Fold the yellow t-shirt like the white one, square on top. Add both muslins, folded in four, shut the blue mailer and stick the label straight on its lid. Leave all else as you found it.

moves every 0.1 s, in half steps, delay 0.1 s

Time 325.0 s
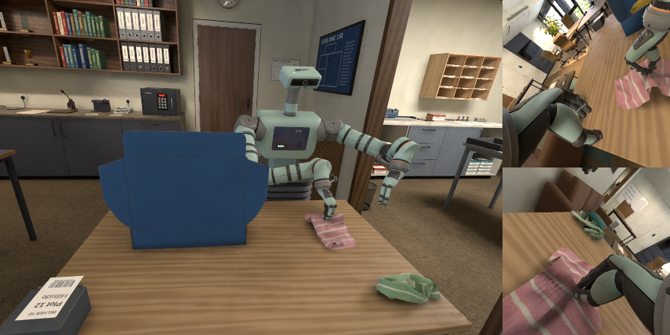C520 R582624458501600497519497402000t512529605i518540605m502540606e504597494 L625598446500600500561500579034t513484605i518437605m504437605e669575527

R496478501
hold
hold
hold
R497482503498500501500
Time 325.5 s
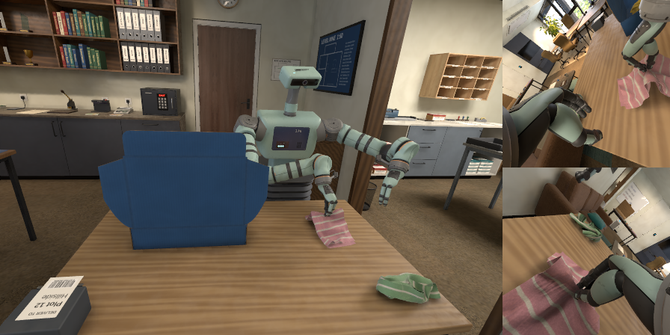C520 R582621458501600498519498402000t512529605i518540605m502540606e504596493 L625598446500600500561500579034t513484605i518437605m504437605e669575527

R497468503e501484491
R499464503497500499500
R497464503
R497464503498500501500
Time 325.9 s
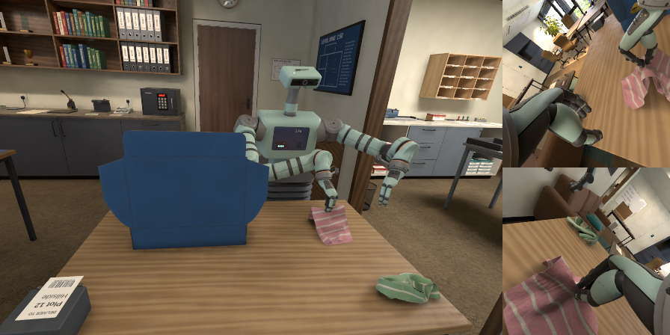C520 R582615458501600497518497402000t512529605i518540605m502540606e505594492 L625598446500600500561500579034t513484605i518437605m504437605e669575527

R497464503496498501500
R497464503
R495464504
R489466506497500499500
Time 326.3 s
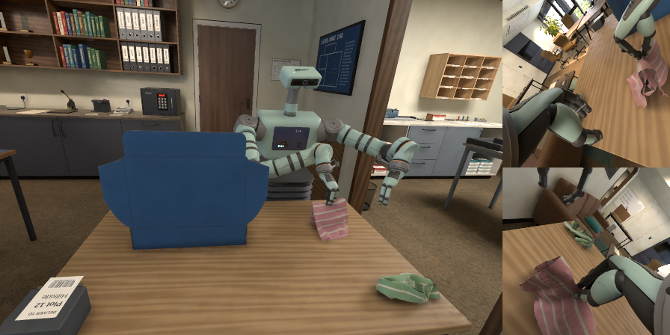C520 R581608458501600495519495402000t512529605i518540605m502540606e506591491 L625598446500600500561500579034t513484605i518437605m504437605e669575527

R480468509
R475468508
R475468508
R476468510498500501500
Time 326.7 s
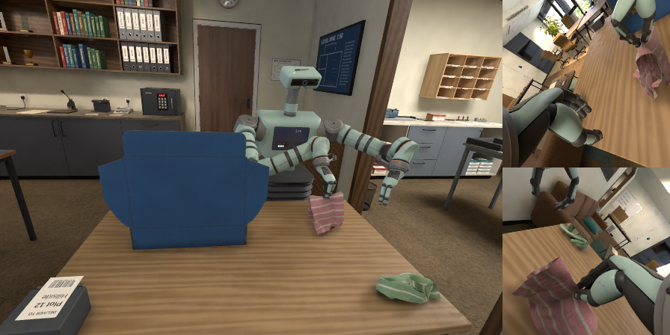C520 R577601460501600494519494402000t512529605i518540605m502540606e504590490 L625598446500600500561500579034t513484605i518437605m504437605e669575527

R476468510
R475468508
R475472508
R485482507
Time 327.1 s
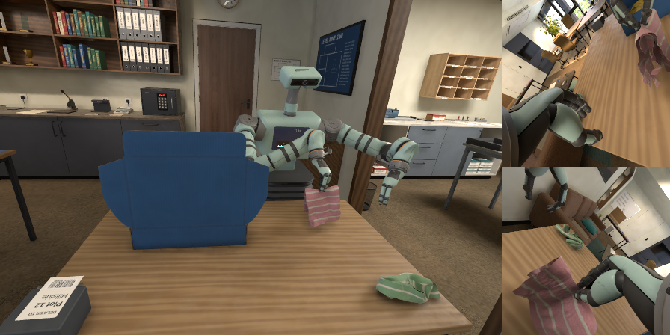C520 R572595461501600493519493402000t512529605i518540605m502540606e501588489 L625598446500600500561500579034t513484605i518437605m504437605e669575527

hold
hold
R497496503
R497496503
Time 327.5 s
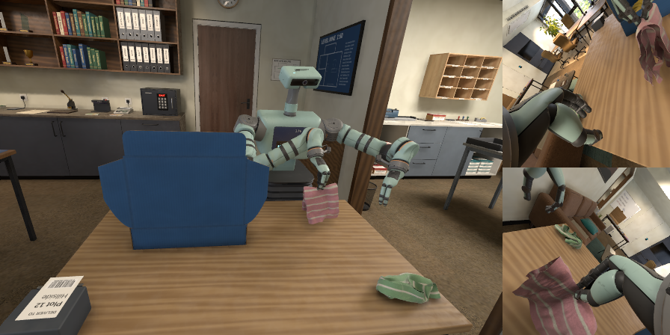C520 R571594461501600493519493402000t512529605i518540605m502540606e500587488 L625598446500600500561500579034t513484605i518437605m504437605e669575527

hold
hold
hold
hold
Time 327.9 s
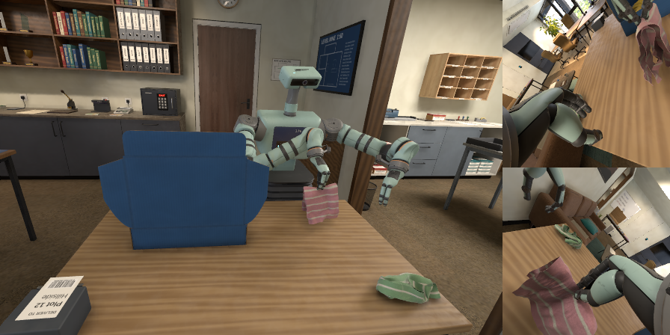C520 R571594461501600493519493402000t512529605i518540605m502540606e500587488 L625598446500600500561500579034t513484605i518437605m504437605e669575527

hold
hold
hold
hold
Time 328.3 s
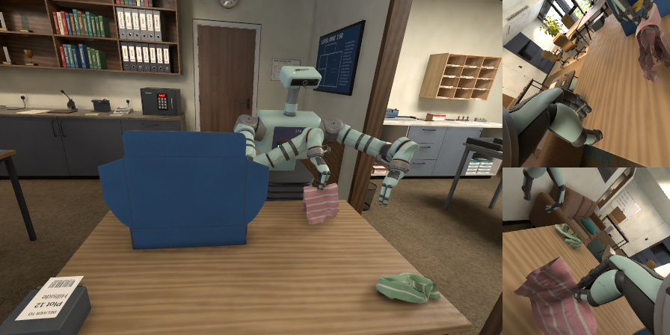C520 R571594461501600493519493402000t512529605i518540605m502540606e500587488 L625598446500600500561500579034t513484605i518437605m504437605e669575527

hold
hold
hold
R472486505497500499500e471490495
R446474509495500497500e438466485
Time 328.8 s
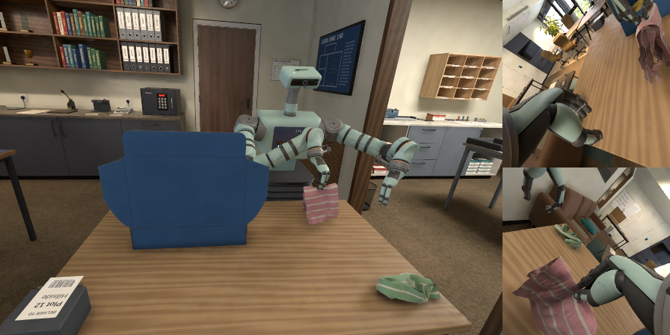C520 R571594461501600493519493402000t512529605i518540605m502540606e500587488 L625598446500600500561500579034t513484605i518437605m504437605e669575527

R434470511495500497500e423448483
R434470509496502499500e427454490
R435470509496502499500
R438472510496500499500
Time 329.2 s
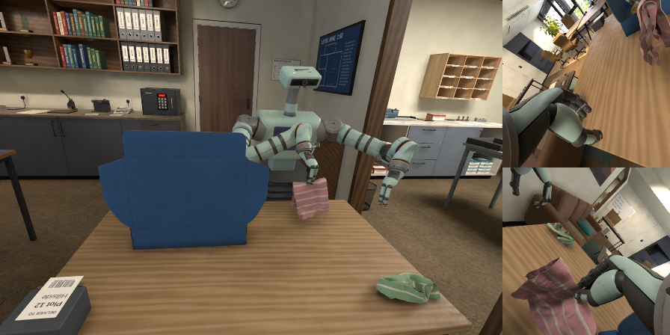C520 R559589463502599489519489402000t512529605i518540605m502540606e485578485 L625598446500600500561500579034t513484605i518437605m504437605e669575527

R438472510
R435472509498502501500
R429480507498502501500e439500520
R424490506e436516530
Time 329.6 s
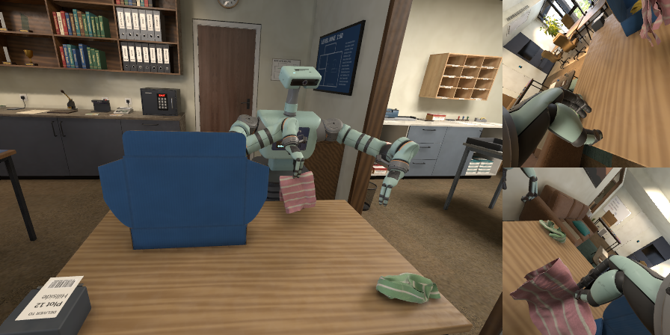C520 R545583464503599486518486403000t512529605i518540605m502540606e471573487 L625598446500600500561500579034t513484605i518437605m504437605e669575527

R423494504e435518534
R423494502e437516538
R423494502e438516542
R423492504500502500500e441516545
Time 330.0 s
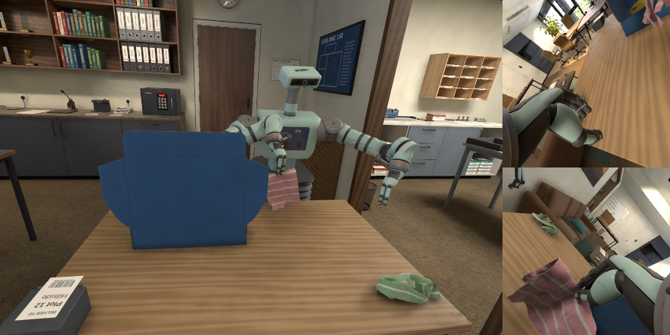C520 R529582464503599486518486403000t512529605i518540605m502540606e456576495 L625598446500600500561500579034t513484605i518437605m504437605e669575527

R423494504e444518548
R423494504e447518551
R423494504e452518554
R423494504e459522556
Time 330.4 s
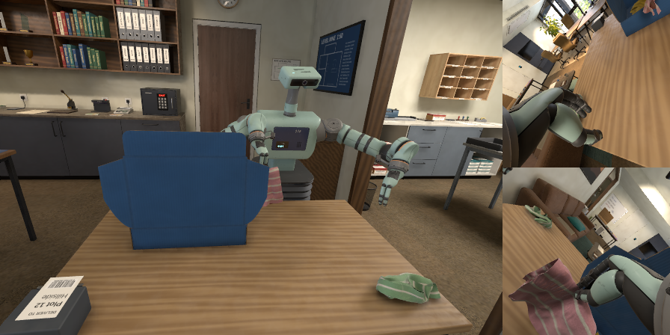C520 R512581465504599486517486403000t512529605i518540605m502540606e443580506 L625598446500600500561500579034t513484605i518437605m504437605e669575527

R423494504499502503500e465524554
R423494504e471524552
R425498502503502501500e476528550
R422502499e483530546
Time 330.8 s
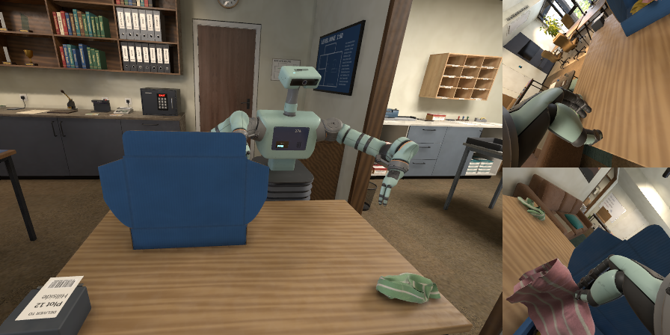C520 R495580465503599485517485403000t512529605i518540605m502540606e434584518 L625598446500600500561500579034t513484605i518437605m504437605e669575527

R422502499503502501500e489532542
R422502499e494530538
R422500499503502501500e496526533
R422502499503504501500e500524525
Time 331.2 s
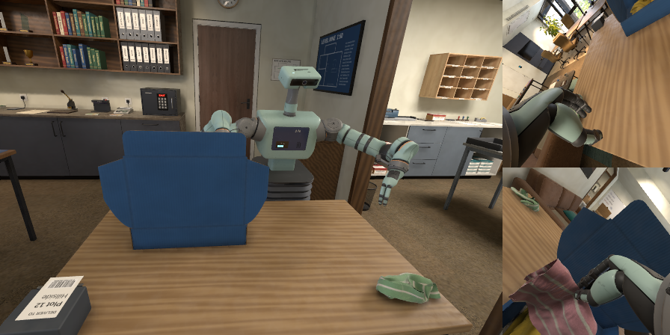C520 R477581465503599487516487402000t512529605i518540605m502540606e431591528 L625597446500600500561500579034t513484605i518437605m504437605e669575527

R422502499e501520523
R422502499503502501500e502518518
R422502499503502501500e502514512
R422504499503502501500e503510508
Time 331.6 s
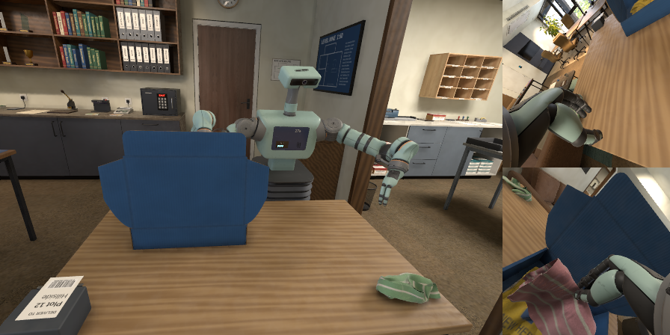C520 R460582464502599489514488402000t512529605i518540605m502540606e431595534 L625597446500600500561500579034t513484605i518437605m504437605e669575527

R423502498503502501500e503508503
R425502497503502501500e504504499
R434512499503502501500e506508498
R442520498503502501500e509514497
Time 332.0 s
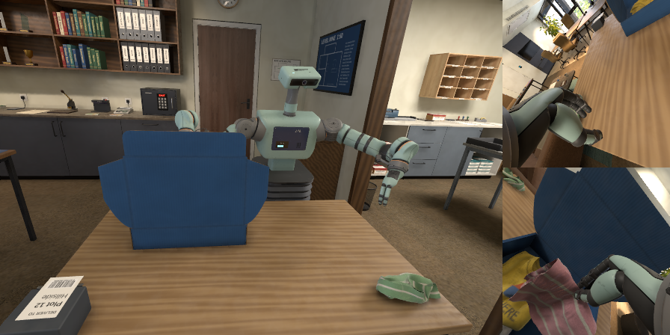C520 R442583463502600491514490401000t512529605i518540605m502540606e431597536 L625598446500600500561500579034t513484605i518437605m504437605e669575527

R449524498503500501500e513514494
R451524497503500503500e512512492
R451524497e510510491
R453522499503500501500e508506491
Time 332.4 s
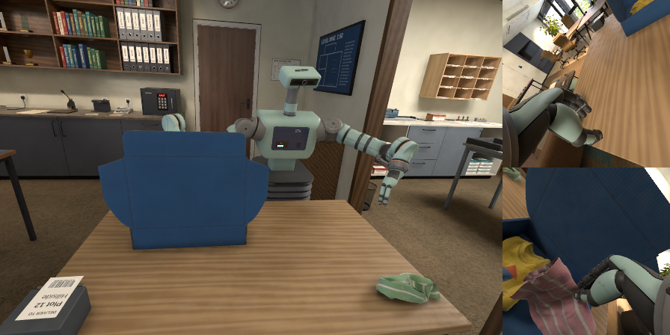C520 R430588463502600493513493401000t512529605i518540605m502540606e433600536 L625597446500600500561500579034t513484605i518437605m504437605e668575527

R471510501e506502492
hold
hold
R503496501
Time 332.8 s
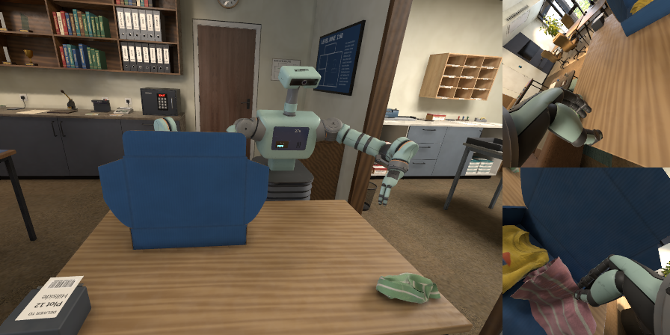C520 R423592462501600494513494401000t512529605i518540605m502540606e434601535 L624598446500600500561500579034t513484605i518437605m504437605e669575527

hold
hold
hold
hold
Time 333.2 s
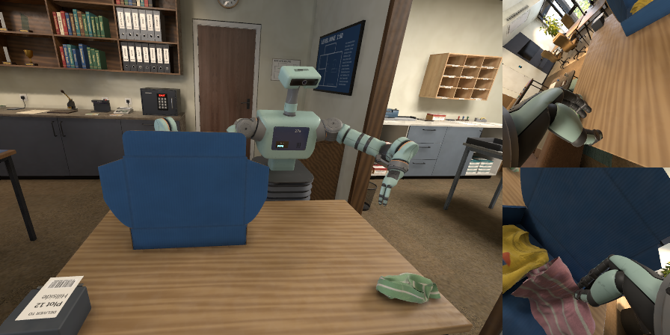C520 R423592462501600494513494401000t512529605i518540605m502540606e434601535 L625598446500600500561500579034t513484605i518437605m504437605e669575527

hold
hold
hold
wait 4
R500516513502500499500
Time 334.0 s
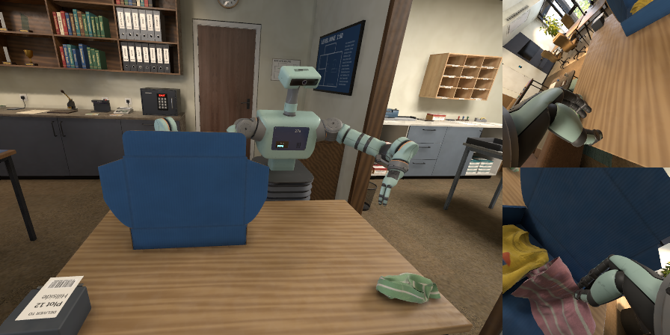C520 R423592462501600494513494401000t512529605i518540605m502540606e434601535 L625598446500600500561500579034t513484605i518437605m504437605e669575527

R499534522503500501500
R497540524
R497540524503502501500e520532516
R497540524e521532514
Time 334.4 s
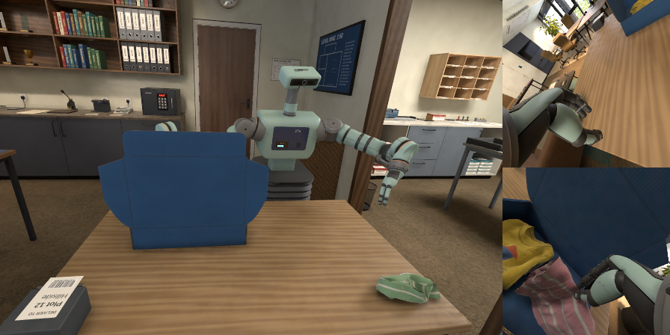C520 R423598465501600495513495401000t512529605i518540605m502540606e436606539 L625598446500600500561500579034t513484605i518437605m504437605e669575527

R498540520503500501500e521528512
R501536504504500501500e519520500
R501532491504500501500
R501532485504500501500
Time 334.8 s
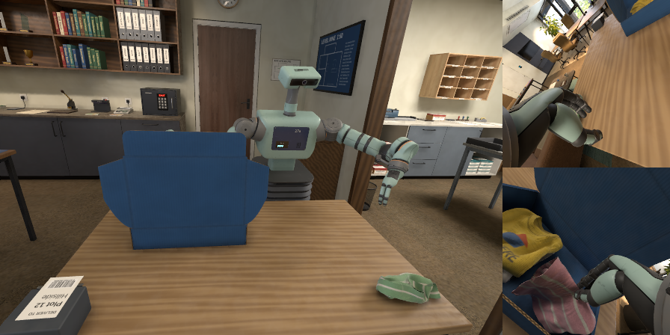C520 R422608468500600497513497401000t512529605i518540605m502540606e440612541 L625597446500600500561500579034t513484605i518437605m504437605e668575527

R504528480504500501500
R503522478504500501500
R504516473
R505514471503500501500
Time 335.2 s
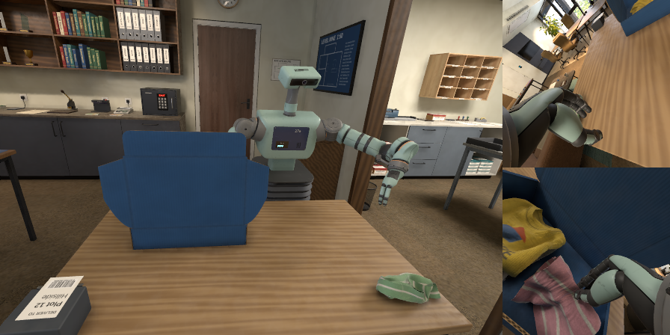C520 R422615464500600501513501401000t512529605i518540605m502540606e443613538 L625598446500600500561500579034t513484605i518437605m504437605e668575527

R506514473e515500470
R506514473503500501500e515500470
R506514473503500501500e512496473
R504514473503500501500e511494475
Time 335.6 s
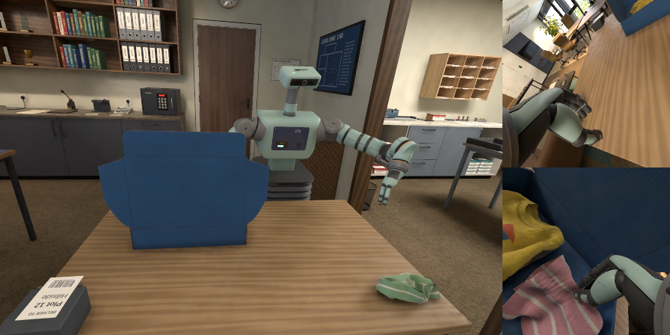C520 R423619457499600503513504401000t512529605i518540605m502540606e446613533 L625598446500600500561500579034t513484605i518437605m504437605e669575527

R504512473503500501500e510494473
R504516473504500501500
R504518473504500501500
R504518473504502501500
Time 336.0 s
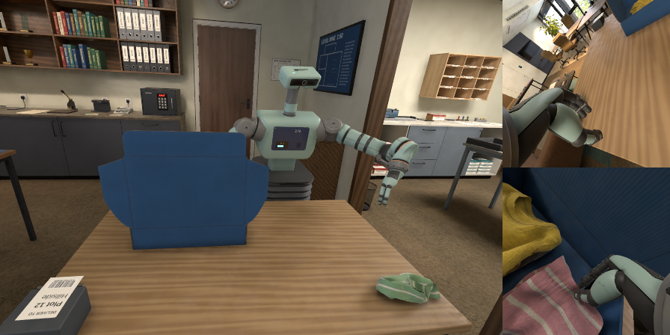C520 R424623451499600507513507401000t512529605i518540605m502540606e448612527 L625598446500600500561500579034t513484605i518437605m504437605e669575527

R504520473504500501500
R504520473505500503500
R504520475505500503500
R506516479504500501500
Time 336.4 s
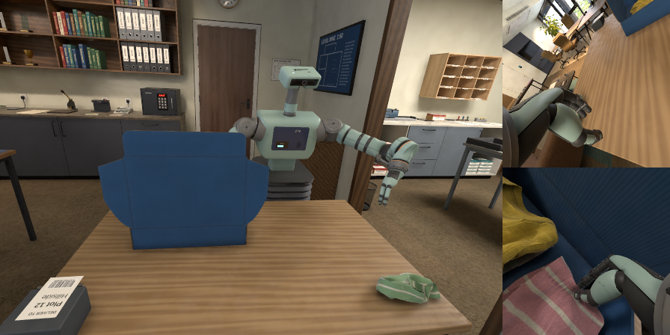C520 R425628445498599511513511401000t512529605i518540605m502540606e450610523 L625598446500600500561500579034t513484605i518437605m504437605e669575527

R505514484
R502512487
R503512489502500499500
hold
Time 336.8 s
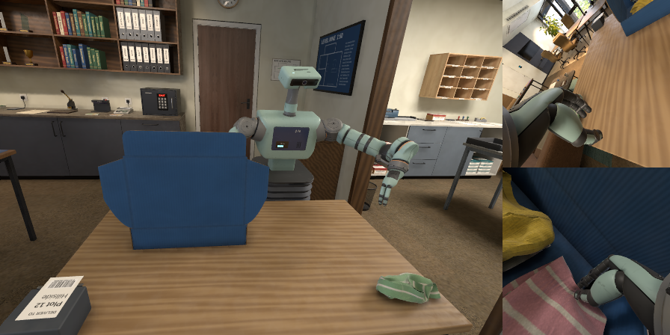C520 R425632440498599513513514402000t512529605i518540605m502540606e451608519 L625598446500600500561500579034t513484605i518437605m504437605e669575527

hold
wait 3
R503496501
hold
R503496503
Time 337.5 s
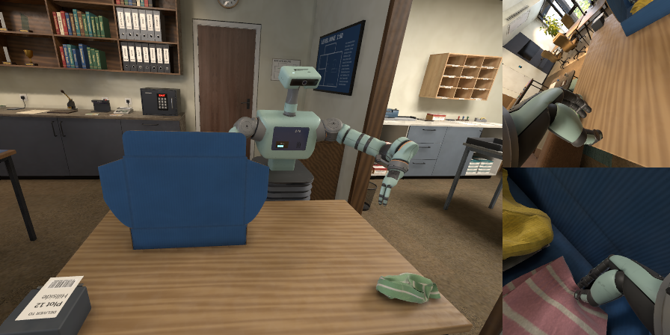C520 R426633439498599514513515402000t512529605i518540605m502540606e451607518 L625598446500600500561500579034t513484605i518437605m504437605e669575527

hold
hold
R501498502
R500498500t502517494i499492496m501498497
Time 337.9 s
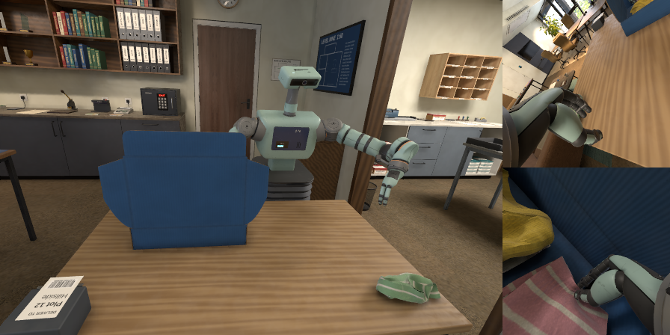C520 R426633439498599514513515402000t512529605i518540605m502540606e451608518 L625598446500600500561500579034t513484605i518437605m504437605e669575527

R500498500498500501500t501503498i500505500m501509500
Rt501494500i500515501m501515500
Rt500491500i500518501m501515500
R502496499i500514500m501511500
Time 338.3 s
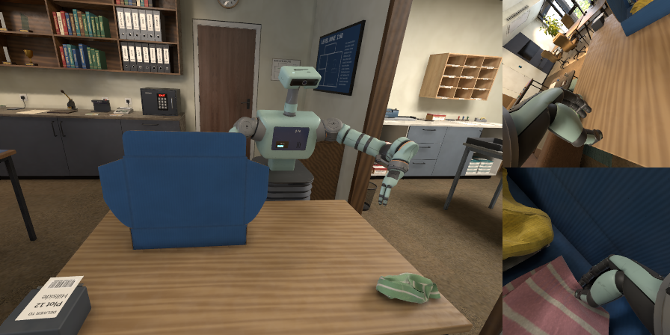C520 R426634439498599514513514402008t513529604i518548605m503550605e451608519 L625598446500600500561500579034t513484605i518437605m504437605e669575527

Ri500505500m500505500
Rt500499500
R500494500i500499500
R501490497
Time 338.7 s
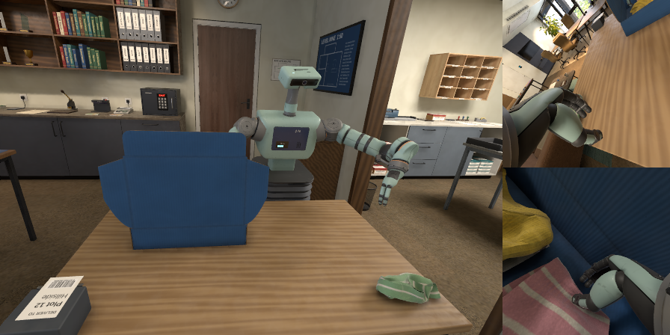C520 R426634439498599514513514402023t512522604i518557606m503557605e451608518 L625598446500600500561500579034t513484605i518437605m504437605e669575527

R501486497
R502482499
R500470506498500501500
R497458511496500499500
